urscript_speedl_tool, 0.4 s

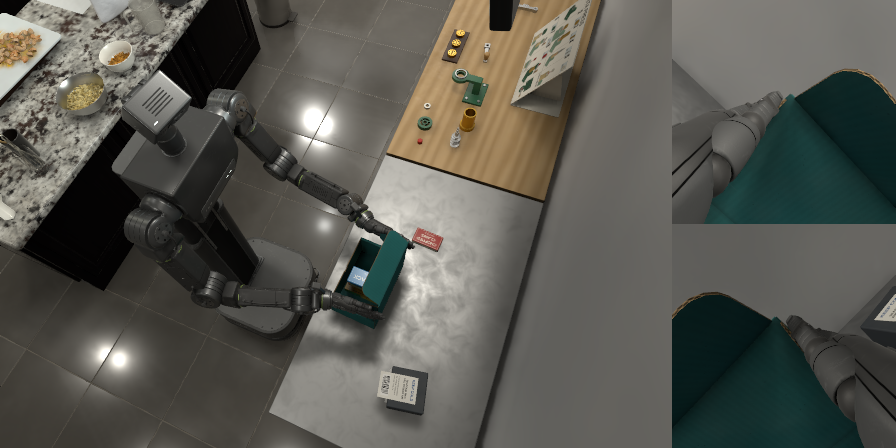R -17 1333 415, 81 6 59, 58 11 -81, 25, tips 47 87 62, 22 121 82, 4 129 86, -15 122 81, -34 101 74. L 39 1330 536, 6 5 -100, -99 -10 -7, 25, tips 47 -87 63, 22 -121 81, 3 -129 86, -15 -122 82, -33 -103 72. Base. Camera 1549, -8 90 43, 100 9 0

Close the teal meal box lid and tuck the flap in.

speedl(in_tool([-0.004, -0.044, -0.006, -0.11, 0.14, -0.20]), a=5) # right
rq_move(177) # right
set_thumb([0.000, 0.000, 0.000]) # right
set_index([0.000, -0.004, 0.004]) # right
set_middle([0.000, 0.000, 0.000]) # right
set_ring([0.000, 0.000, 0.000]) # right
set_little([0.002, 0.001, -0.003]) # right
speedl(in_tool([-0.001, 0.040, -0.004, 0.11, 0.15, 0.19]), a=5) # left
rq_move(174) # left
set_thumb([0.000, -0.002, 0.001]) # left
set_index([0.000, -0.003, -0.003]) # left
set_middle([0.000, 0.000, 0.000]) # left
set_ring([0.000, 0.000, 0.000]) # left
set_little([-0.002, 0.000, -0.002]) # left
set_base([0.000, 0.000, 0.000])
